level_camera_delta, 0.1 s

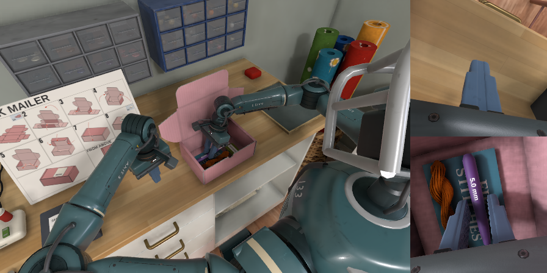R -9 677 540, -26 95 -18, -56 1 83, 22. L -167 565 359, 0 100 -1, -72 -1 -70, 0. Base. Camera 706, -3 73 68, 100 4 0

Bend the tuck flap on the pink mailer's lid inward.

R500491500500500500505 L500500500 B500500500
